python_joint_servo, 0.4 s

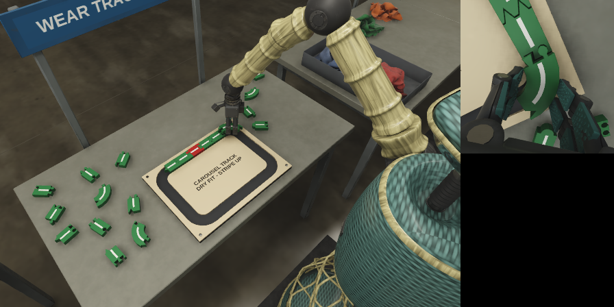R joints 139 8 -9 104 0 -34 -34, 729 -357 59, 1 0 -100, 37 -93 0, 51. Torso joints 636. Base. Camera 330 548 1090, 26 -57 -78, -91 -41 0
arm.servo_j([2.427, 0.136, -0.152, 1.823, -0.001, -0.587, -0.585])
arm.gripper.move(0.051)
torso.move(0.636)
base.move(0.000, 0.000, 0.000)

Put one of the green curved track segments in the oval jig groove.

arm.servo_j([2.409, 0.138, -0.150, 1.821, -0.001, -0.571, -0.584])
arm.gripper.move(0.043)
